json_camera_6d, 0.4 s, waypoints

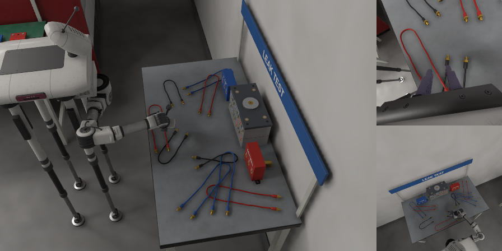R -115 -3 1966, 10 11 99, 99 9 -12, 32. Base. Camera 1621, -2 -64 -76
{"arm": {"position": [-0.115, -0.003, 1.966], "rotation": [0.105, -0.989, 0.101, 0.989, 0.093, -0.116], "gripper": 0.032}, "base": [0.000, 0.000, 0.000]}

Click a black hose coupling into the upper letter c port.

{"arm": {"position": [-0.103, 0.025, 1.974], "rotation": [0.330, -0.943, -0.046, 0.891, 0.328, -0.315], "gripper": 0.031}, "base": [0.000, 0.000, 0.000]}
